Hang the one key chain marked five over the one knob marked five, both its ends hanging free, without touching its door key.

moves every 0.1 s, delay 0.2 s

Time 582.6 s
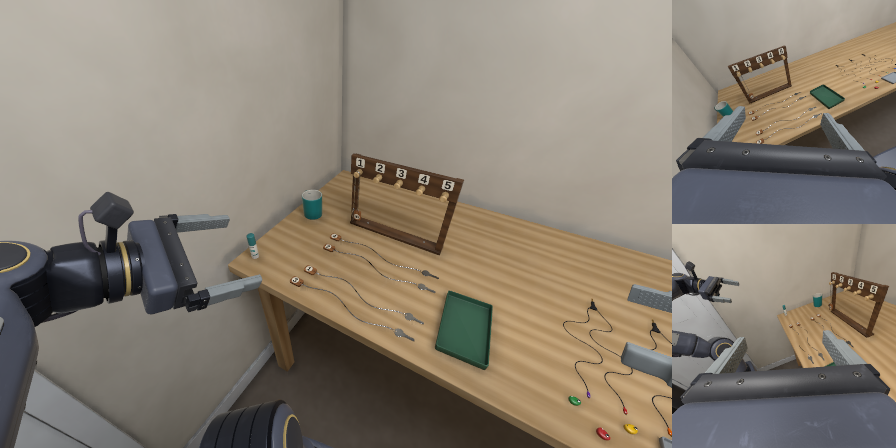C538 R578567294430526566571515569110e572540194 L465574328570536561555527421110e461555224

hold
L500500504
L501501509500500500494
L501503520
L502504531499499500489
L503505542
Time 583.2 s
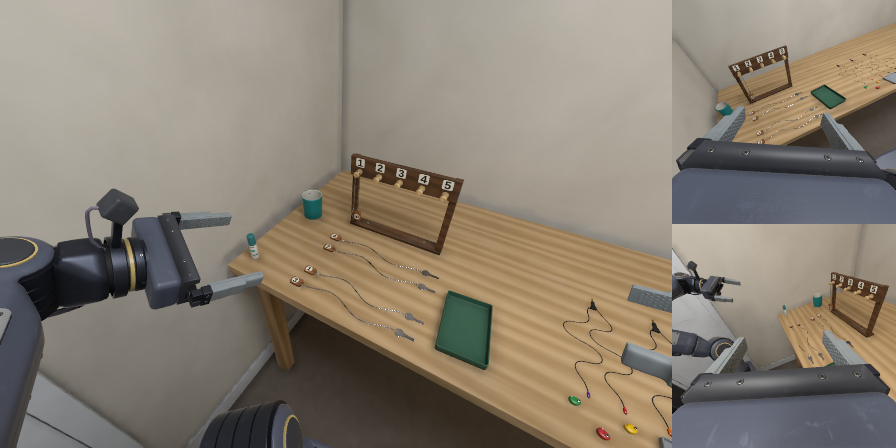C538 R578567294430526566571515569110e572540194 L465574332570536561555527421104e459552227

L504506550500499500494
L504507553499498499500
L505507554499498499494
L508507555499497500500
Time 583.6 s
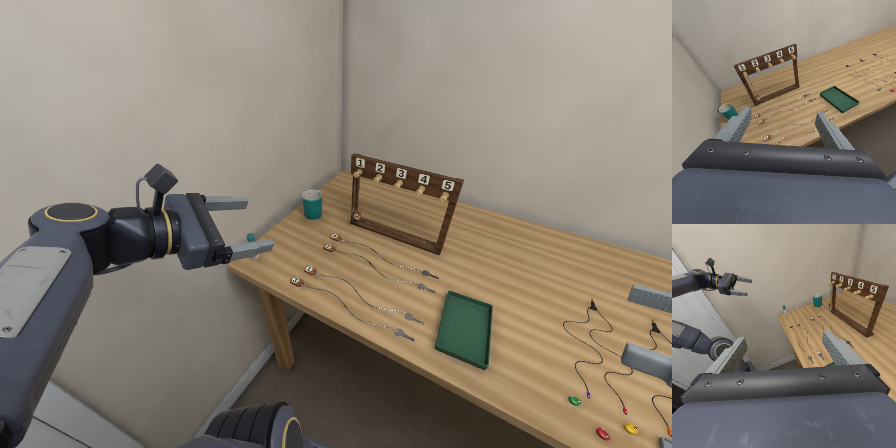C538 R578567294430526566571515569110e572540194 L467577349570537561556526421093e453546238

L510506553499497500493
L512506552498496499500
L514507553497496499494
L515507552497495499500
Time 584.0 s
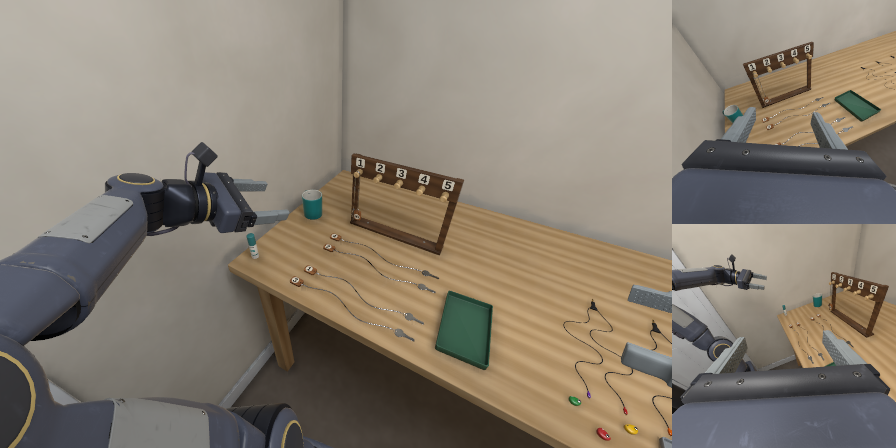C538 R578567294430526566571515569110e572540194 L470580373568539562558523422080e448540259

L517507551498494499494
L520507549497494499500
L523507548496494499493
L525506547496493499500
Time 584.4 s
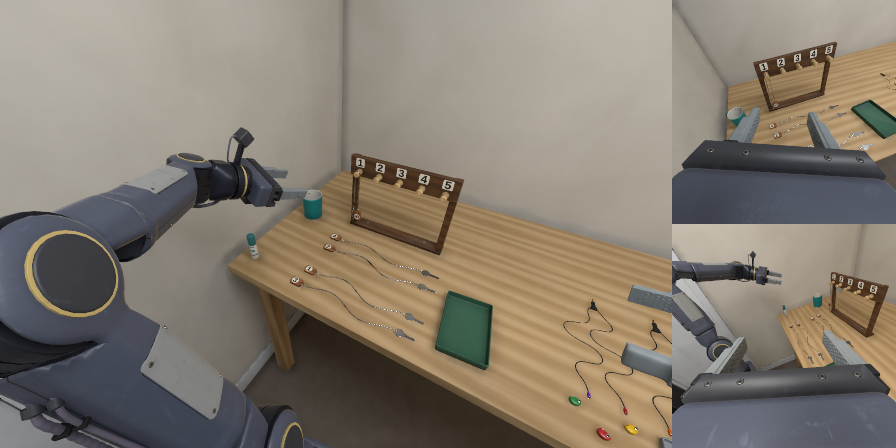C538 R578567294430526566571515569110e572540194 L479584398564541565565518426068e447539284

L526507547496493499494
L527507545495492498500
L530507543495492498493
L533506541494491498500
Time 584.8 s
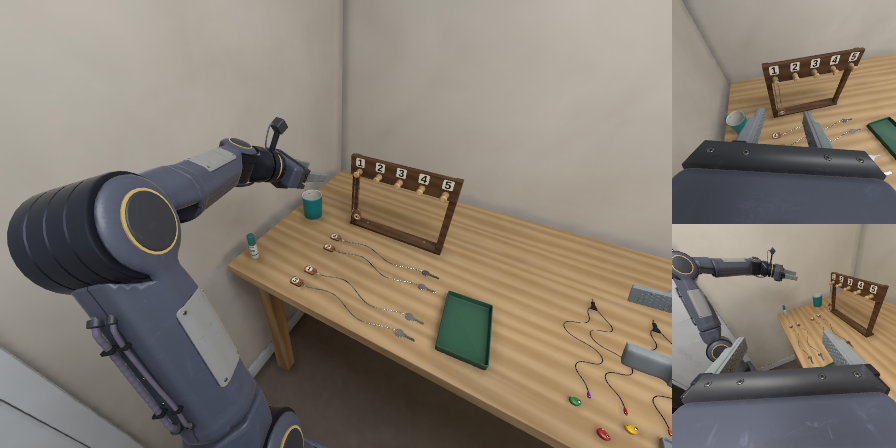C538 R578567294430526566571515569110e572540194 L490588418558545568572511431055e451542302

L534506540494491498496
L533505537494491499500
L529505531495492499500
L522503523497493499500
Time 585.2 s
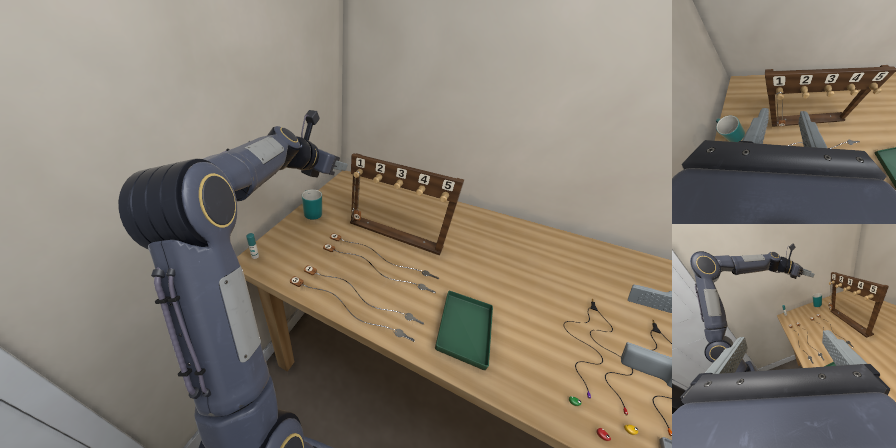C538 R578567294430526566571515569110e572540194 L504591435551551570580503440044e461547319

L513501515498495499500
L507499508
L502499502500499500497
L500499499500500500497
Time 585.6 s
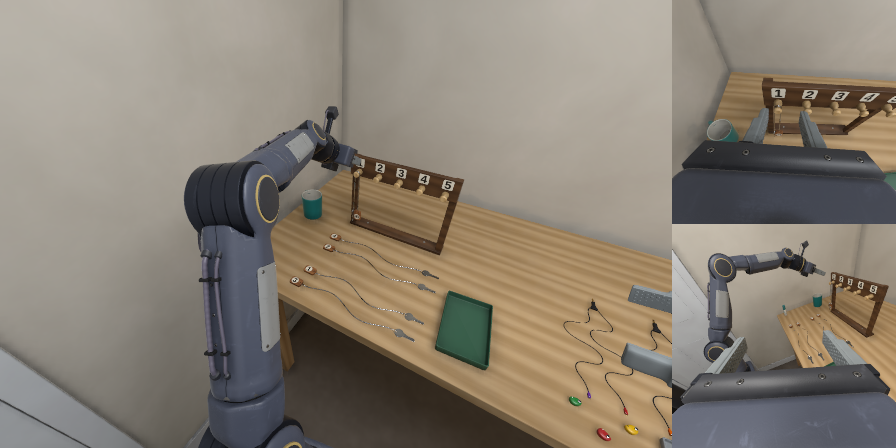C538 R578567294430526566571515569110e572540193 L511592443547553571584500445044e468550324

hold
L499499499
hold
hold
hold
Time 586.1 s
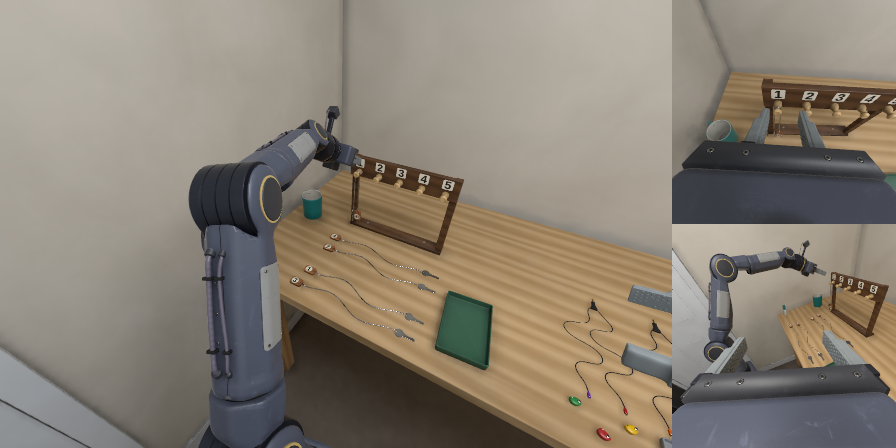C538 R578567294430526566571515569110e572540194 L511593443546553571584500445041e469550325

hold
hold
L499498498
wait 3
L501504500500499500473
L502511502
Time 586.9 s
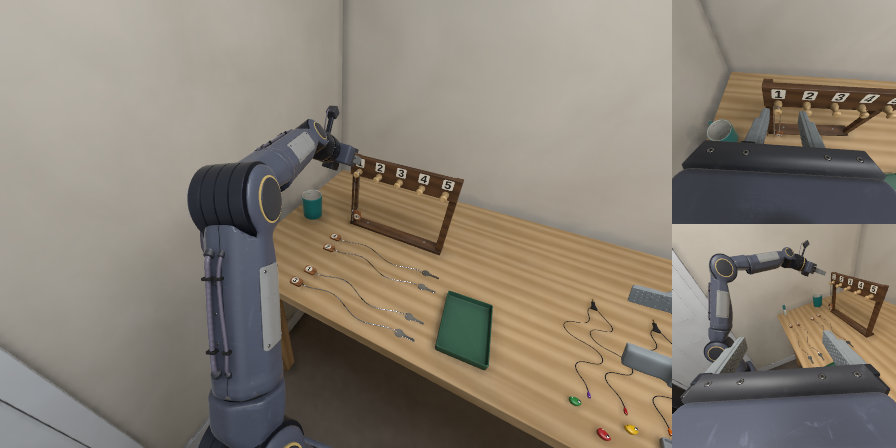C538 R578567294430526566571515569110e572540194 L511592443546553571584500445041e469550325

L503521504
L504529506501499500500
L505535508501498500500
L505537508
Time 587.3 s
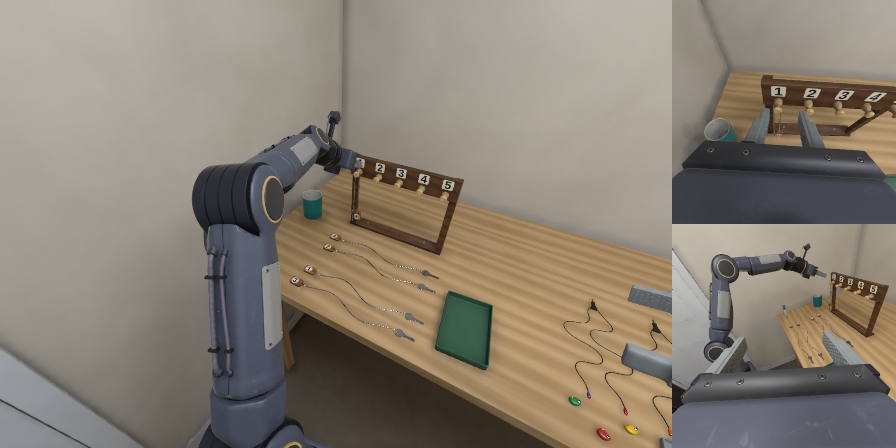C538 R578567294430526566571515569110e572540194 L512599445546553571584500446034e469553328

L505536507500498500500
L505536508
L506528509
L506523510500499499500
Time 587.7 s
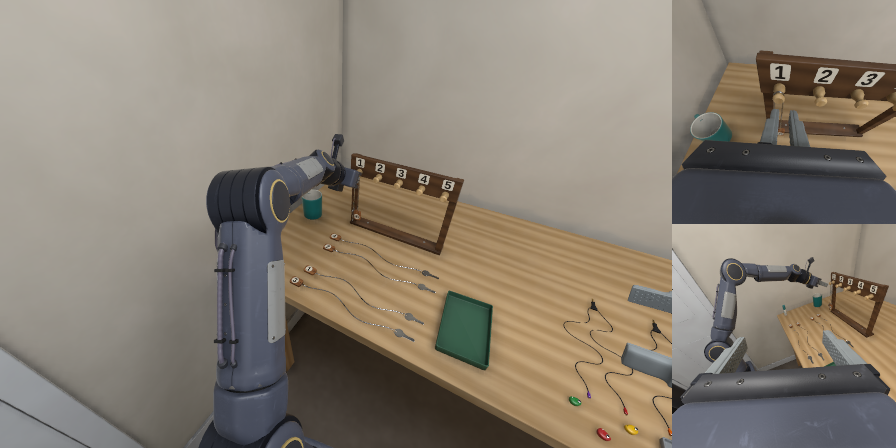C538 R578567294430526566571515569110e572540194 L514613448544553572585500448014e470557333

L507516510
L508511511
L507508511
L506507510
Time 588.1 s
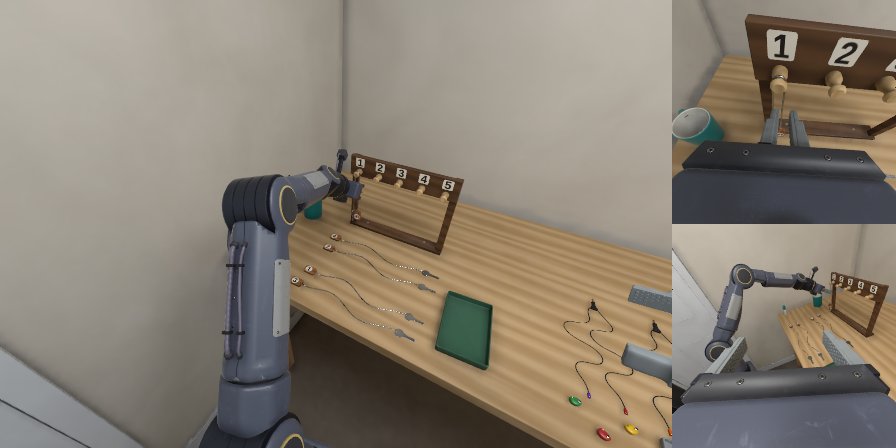C538 R578567294430526566571515569110e572540193 L517624452543553573586500449014e472563340

L505504507
L503502504
L501501501
L500500500
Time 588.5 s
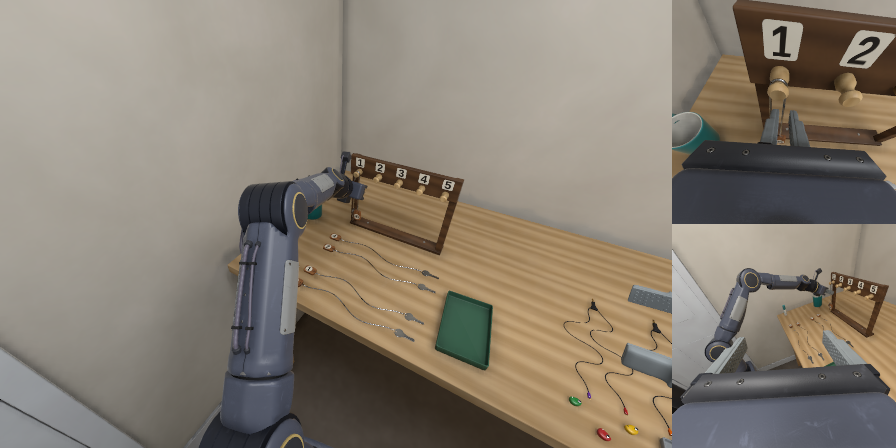C538 R578567294430526566571515569110e572540193 L520627457543553573586499449014e475568343

hold
L500498499501500500486
hold
hold
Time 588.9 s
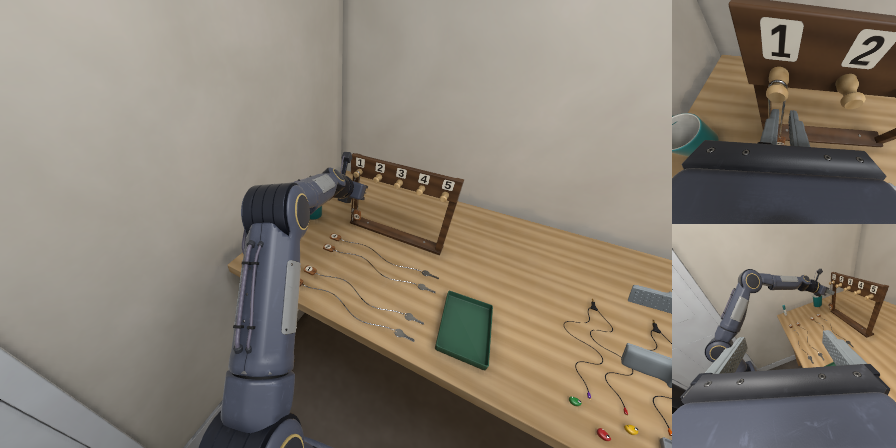C538 R578567294430526566571515569110e572540193 L521628458543553573586500449014e475569344

hold
hold
hold
hold
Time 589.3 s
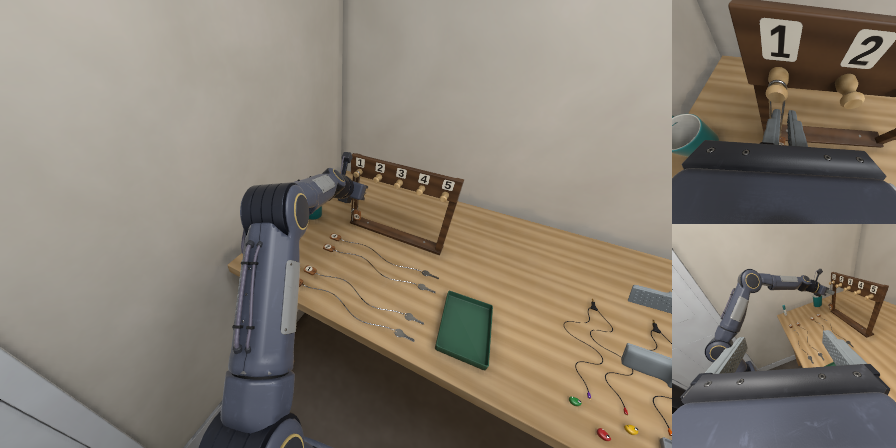C538 R578567294430526566571515569110e572540193 L521628458543552573586500449003e475569344

hold
hold
hold
hold
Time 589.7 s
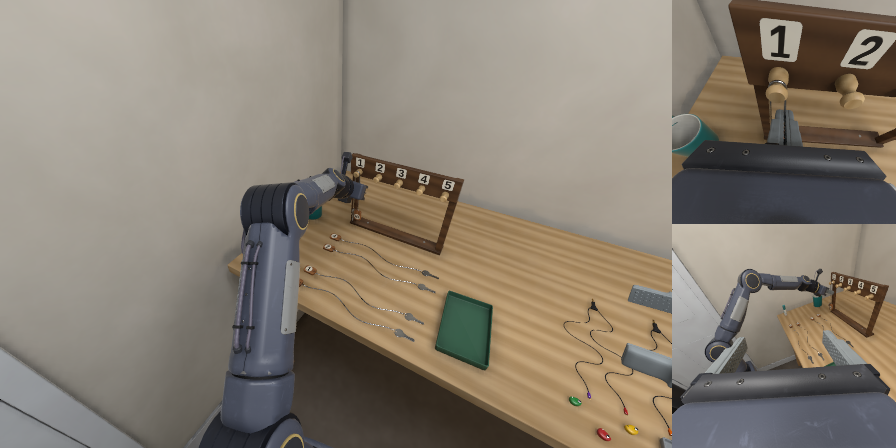C538 R578567294430526566571515569110e572540193 L521628458543552573586500449001e475569344

hold
hold
hold
hold
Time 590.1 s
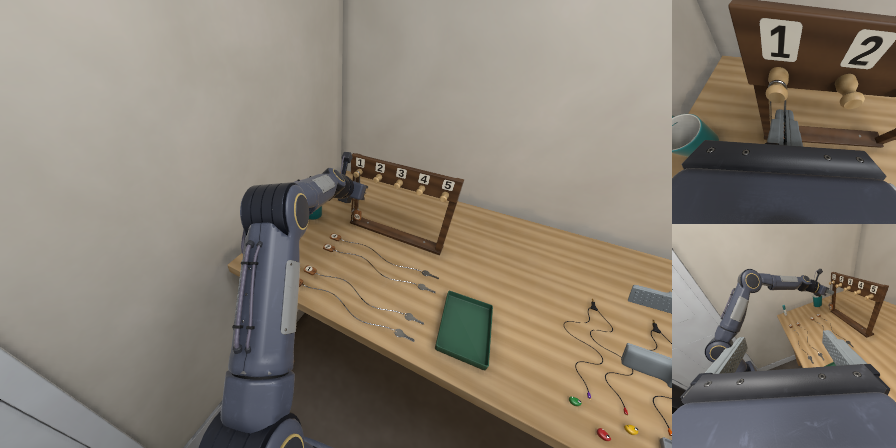C538 R578567294430526566571515569110e572540193 L521628458543552573586500449001e475569344

hold
hold
hold
hold
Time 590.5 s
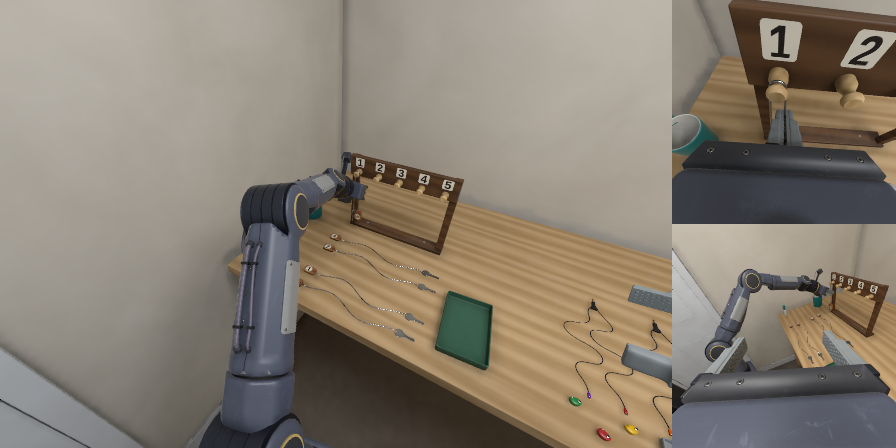C538 R578567294430526566571515569110e572540193 L521628458543552573586500449001e475569344

hold
hold
hold
hold
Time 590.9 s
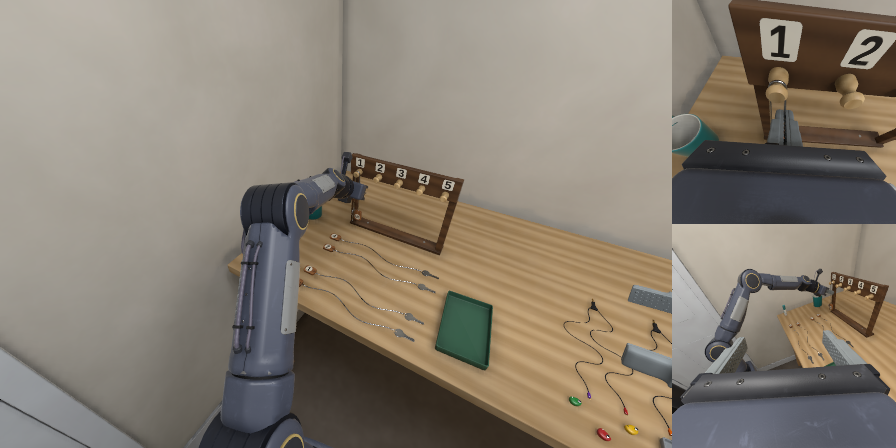C538 R578567294430526566571515569110e572540193 L521628458543552573586500449001e475569344

hold
hold
hold
hold
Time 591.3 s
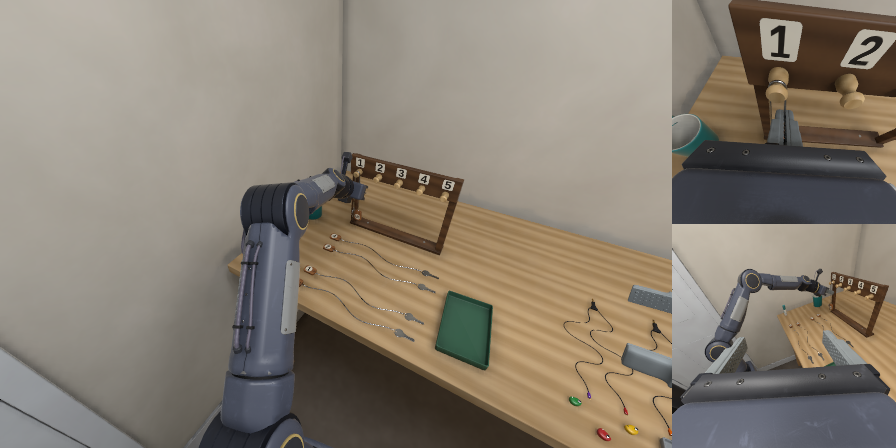C538 R578567294430526566571515569110e572540193 L521628458543552573586500449001e475569344

hold
hold
L502497496
L505493493
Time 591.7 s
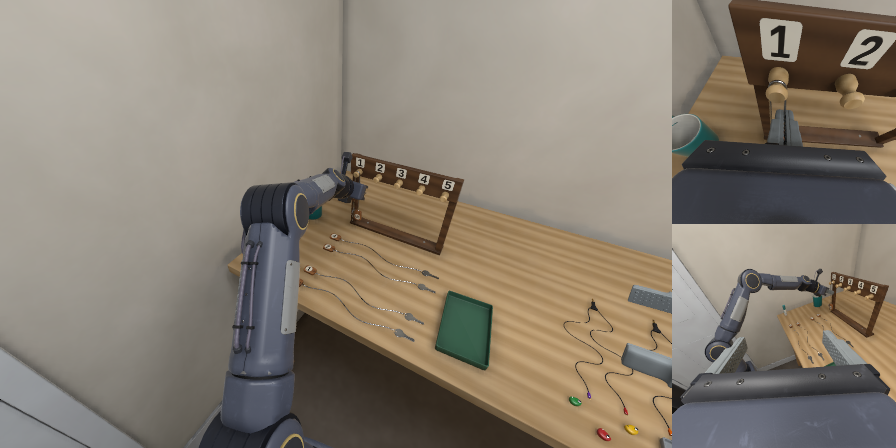C538 R578567294430526566571515569110e572540193 L521628458543552573586500449001e475569344

L507485491
L508477490
L506469492
L503466495
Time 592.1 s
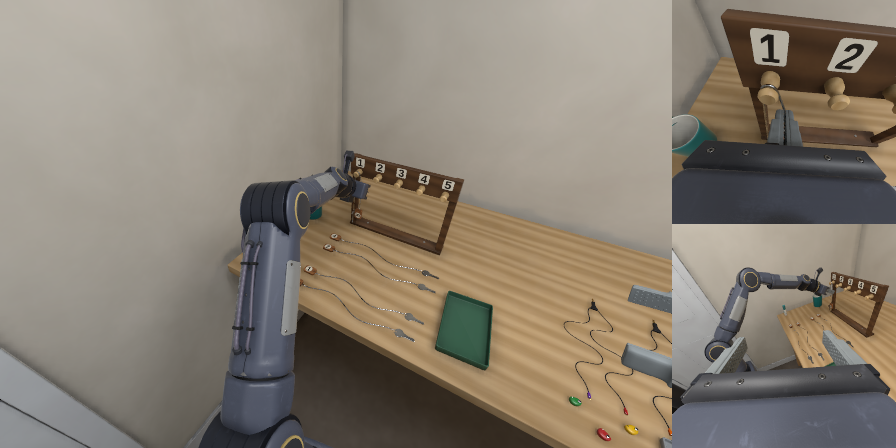C538 R578567294430526566571515569110e572540193 L523624455543552573586500449001e477565340

L500465498
L498464500
L492466500
L486469499
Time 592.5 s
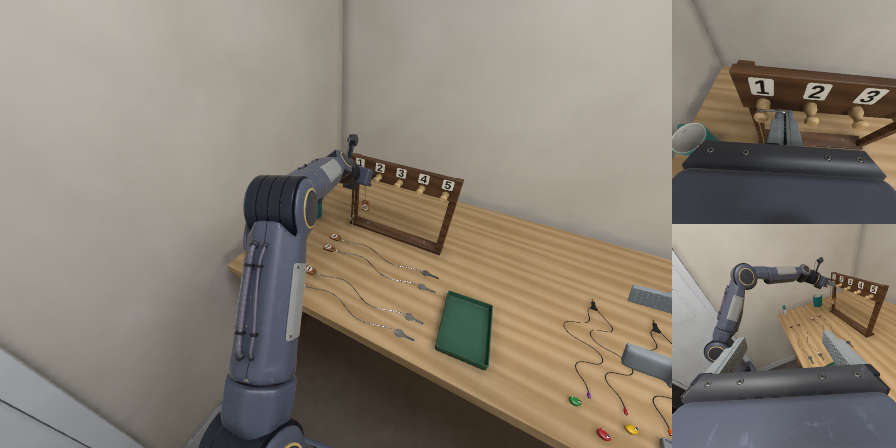C538 R578567294430526566571515569110e572540193 L524610454543552573586500449001e481560336

L484478498
L486487497500501500500
L492493493500502500500
L499495488500503500500
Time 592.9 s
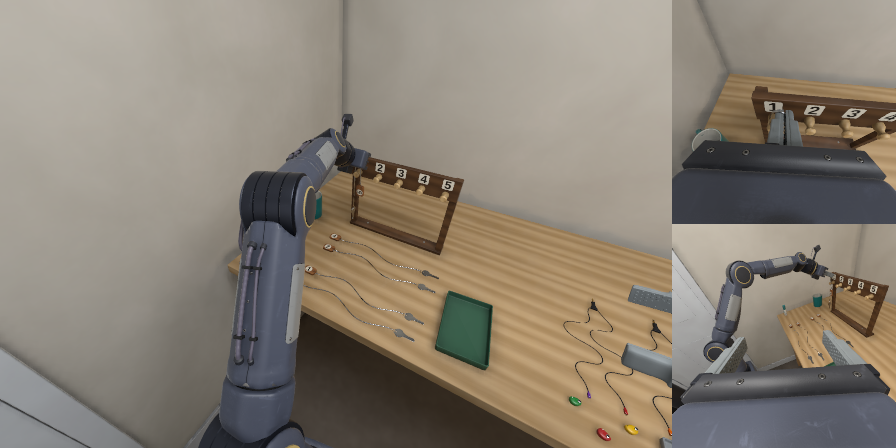C538 R578567294430526566571515569110e572540194 L519599453543552573586500449001e479558334

L505493483500504500500
L511490480500505500500
L518486477500505500500
L524484476499506500500
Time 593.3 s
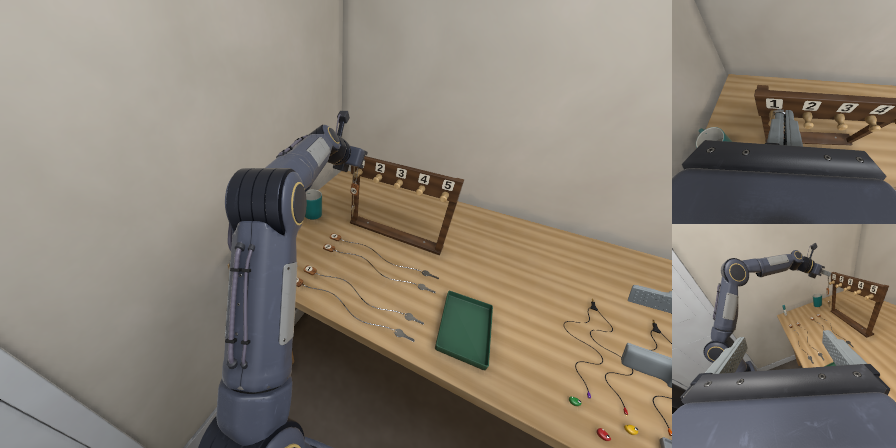C538 R578567294430526566571515569110e572540193 L518597449546552571584500446001e476555331

L529482476499506501500
L535481476500506501500
L541481474500506500500
L544481473500506499500
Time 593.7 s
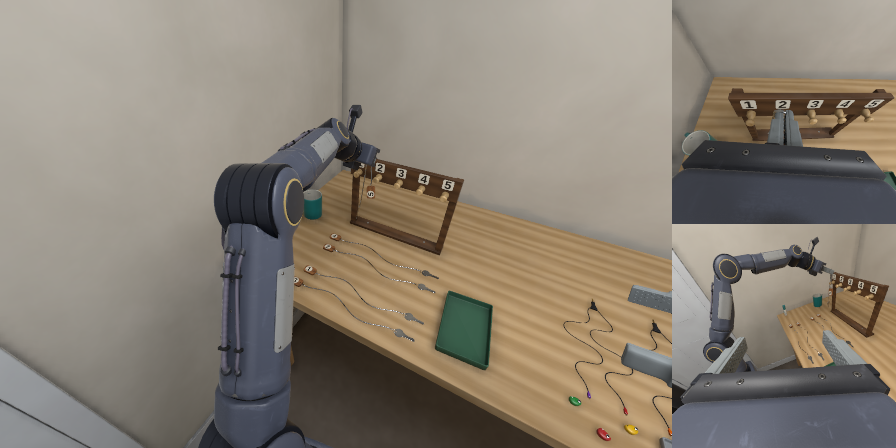C538 R578567294430526566571515569110e572540194 L530589439552553566578500438001e478550324

L545481474500506500500
L546481477500506500500
L543482482500506500500
L541483487500506500500
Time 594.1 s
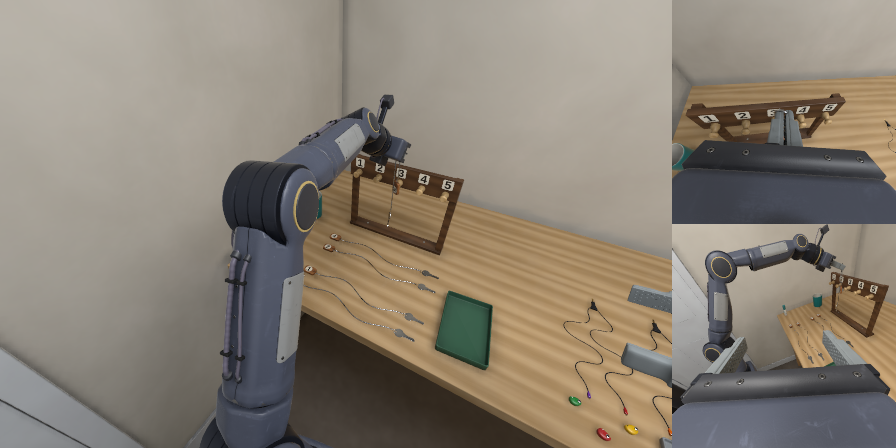C538 R578567294430526566571515569110e572540194 L547582429558553562573500432001e482548320

L536486491500505499500
L532490494500505499500
L527493498500504500500
L521496501500503500500
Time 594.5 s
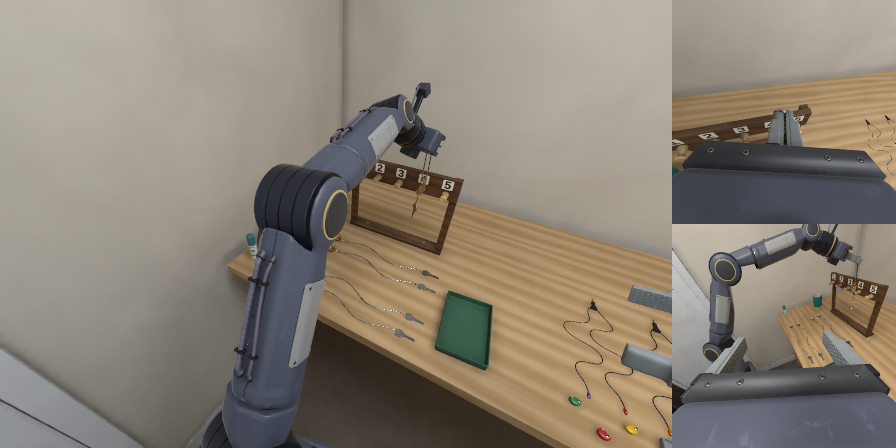C538 R578567294430526566571515569110e572540194 L564576423562554557568500426001e491550321

L515498504
L510498505501502499500
L506499505
L503500504
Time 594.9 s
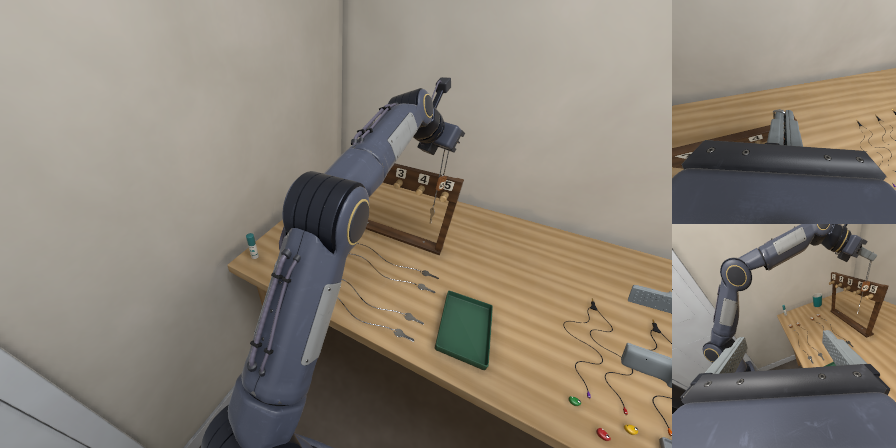C538 R578567294430526566571515569110e572540194 L574574424565554554564500423001e497555325

hold
hold
hold
hold
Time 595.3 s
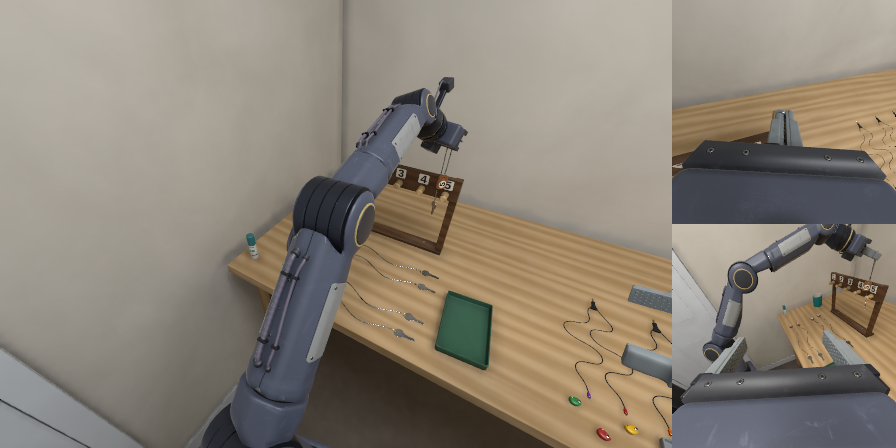C538 R578567294430526566571515569110e572540193 L576574426566553553563500422001e499558327

hold
hold
hold
hold
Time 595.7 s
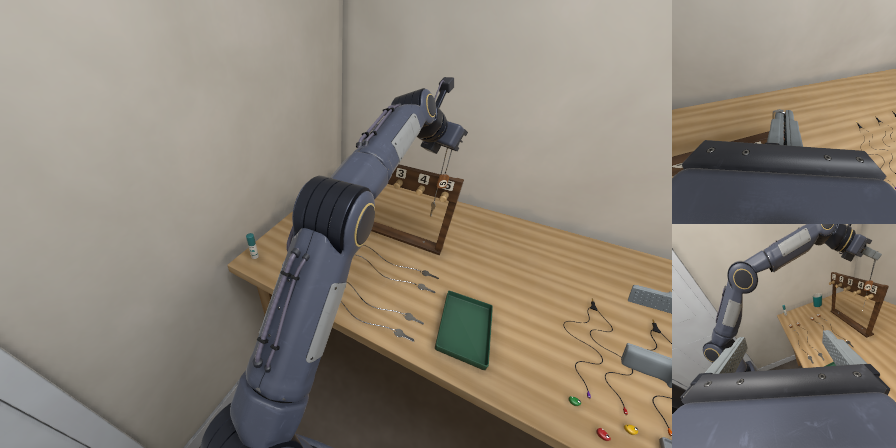C538 R578567294430526566571515569110e572540193 L576574426566553553563500422001e499558327

hold
hold
hold
hold
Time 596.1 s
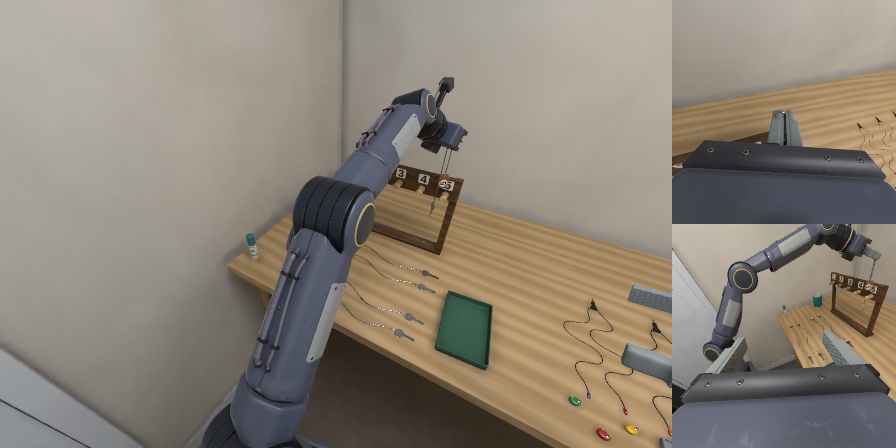C538 R578567294430526566571515569110e572540194 L576574426566553553563500422001e499558327

hold
hold
hold
hold
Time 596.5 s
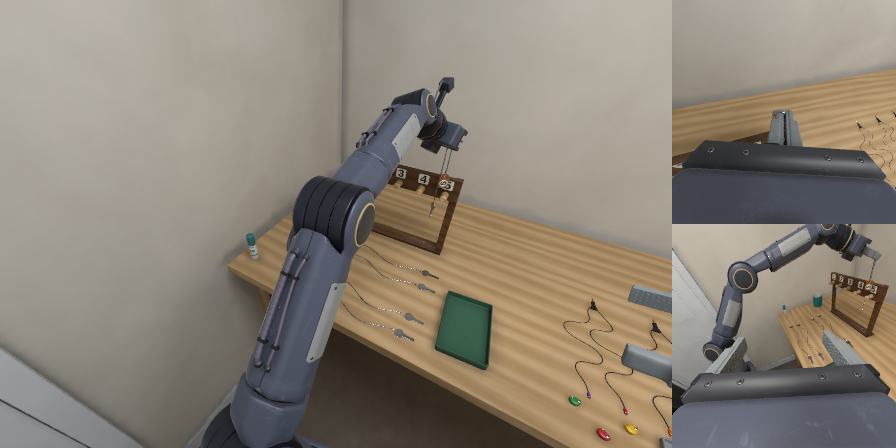C538 R578567294430526566571515569110e572540194 L576574426566553553563500422001e499558327

hold
hold
L502499497
L505499495
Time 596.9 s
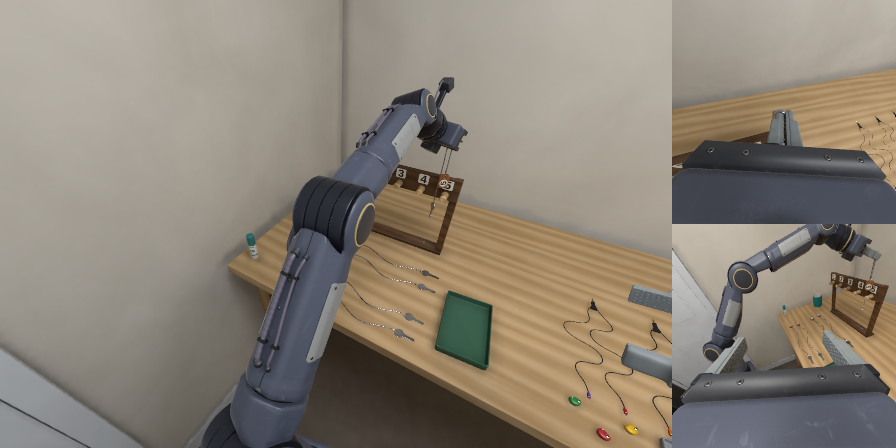C538 R578567294430526566571515569110e572540194 L576574426566553553563500422001e499558327

L510499493
L513499491
L515502490500499500500
L515506489
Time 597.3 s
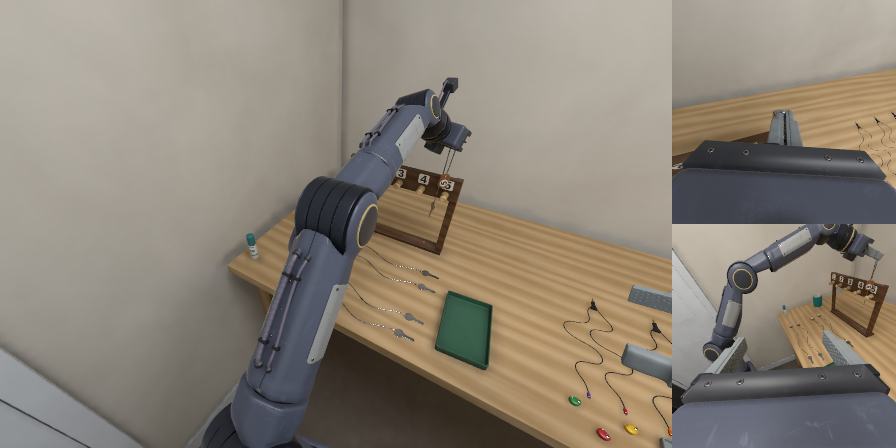C538 R578567294430526566571515569110e572540194 L579574424566553553563500422001e500558326

L513514490
L510521492
L504528493
L499532493
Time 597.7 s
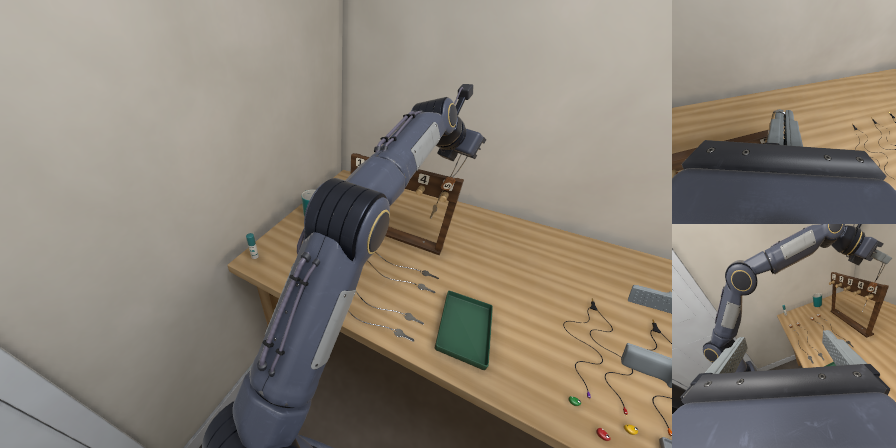C538 R578567294430526566571515569110e572540194 L586578420565553554564500423001e504557324

L496535493e490496501
L496536493
L497535496
L498534498
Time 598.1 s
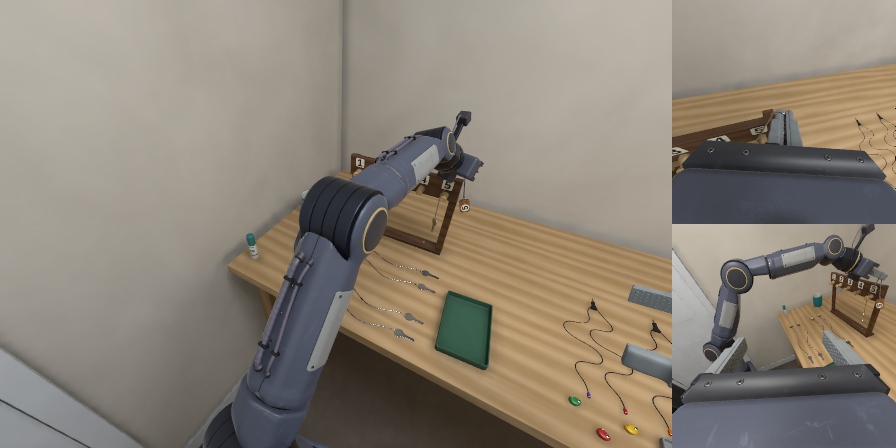C538 R578567294430526566571515569110e572540194 L586593417565553554564500423001e500555323

L498535499
L499535499
L497536500
L496535501
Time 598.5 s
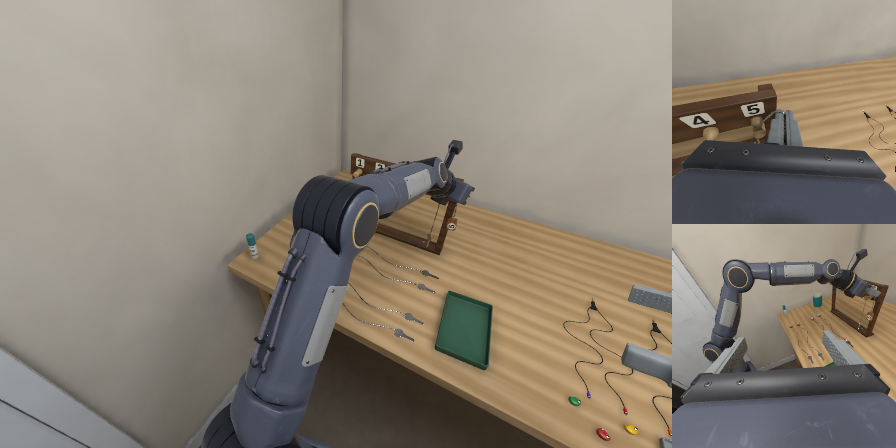C538 R578567294430526566571515569110e572540194 L586607416565553554564500423001e500556325

L493531505
L490526508
L490518508
L493511506
